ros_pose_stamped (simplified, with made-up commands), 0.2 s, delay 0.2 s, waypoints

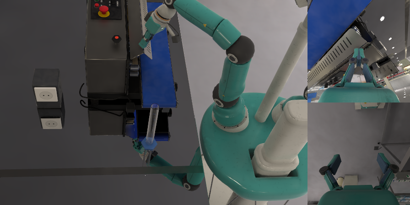R 524 -198 300, 0 0 -100, 0 100 0, 96. L 176 539 318, 0 38 -93, -71 65 27, 0. Camera -933 682 1380, 61 -12 -78, -7 -99 9
right_pose: {position: {x: 0.5241, y: -0.1983, z: 0.2996}, orientation: {x: 0.000, y: -1.000, z: -0.001, w: 0.000}}
right_gripper: {position: 0.0960}
left_pose: {position: {x: 0.1759, y: 0.5386, z: 0.3175}, orientation: {x: -0.378, y: 0.906, z: 0.178, w: 0.074}}
left_gripper: {position: 0.0000}

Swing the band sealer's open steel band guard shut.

right_pose: {position: {x: 0.5239, y: -0.1972, z: 0.3000}, orientation: {x: 0.000, y: -1.000, z: -0.001, w: 0.000}}
left_pose: {position: {x: 0.1767, y: 0.5368, z: 0.3046}, orientation: {x: -0.377, y: 0.906, z: 0.176, w: 0.074}}
left_gripper: {position: 0.0002}
